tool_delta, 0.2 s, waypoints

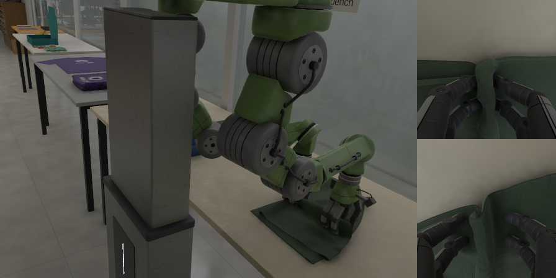R 435 629 918, 0 100 0, -84 0 -55, 55, tips 18 -36 147, 18 34 146, -18 34 146, -18 -34 146. L 334 642 1065, 0 100 0, 84 0 55, 2, tips 19 10 144, 18 -8 143, -18 -9 144, -18 9 144. Base. Camera 1459, 2 38 93, 100 -6 0

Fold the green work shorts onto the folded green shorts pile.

R500500508501500501494t500504500i500497500m500497500r500503500 L500500501500501499498t500473483i500537473m500539472r500461471 B500500500
